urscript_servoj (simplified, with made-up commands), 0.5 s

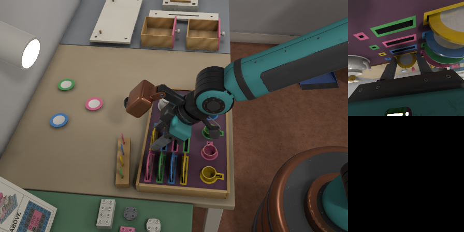R joints -1 -5 129 1 20 -2, 668 13 50, 59 2 -81, -3 100 0, 51. Camera 560 504 731, 8 -64 -77, -99 -12 0
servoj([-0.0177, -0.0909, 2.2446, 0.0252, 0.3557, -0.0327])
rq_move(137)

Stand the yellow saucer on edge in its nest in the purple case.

servoj([-0.0186, 0.0535, 2.0166, 0.0076, 0.9318, -0.0132])
rq_move(151)
